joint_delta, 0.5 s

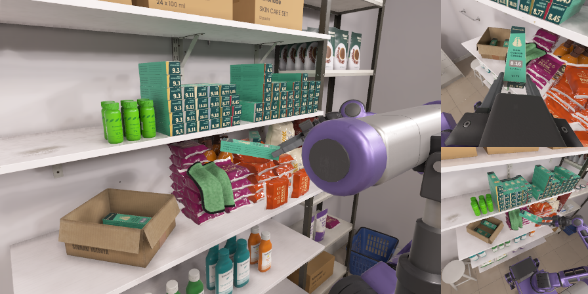R joints 114 64 133 104 -22 66 -27, 371 -131 1337, 66 56 -51, 64 -77 -1, 43. Torso joints 110. Camera -149 511 1575, 75 -61 -26, -63 -78 -1

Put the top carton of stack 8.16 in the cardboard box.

R441412470594488311580490
